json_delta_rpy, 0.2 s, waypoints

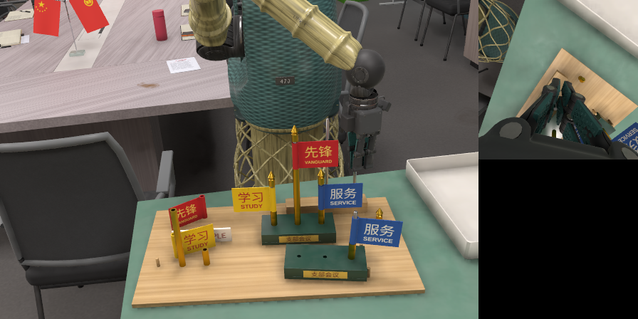R 654 172 144, 1 -1 -100, 93 36 0, 6. Base. Camera 1744 -5 765, -87 -9 -48, -6 99 -8

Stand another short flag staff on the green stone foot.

{"arm": {"position": {"x": 0.2, "y": -0.1, "z": 5.8}, "grip": 0.00}}
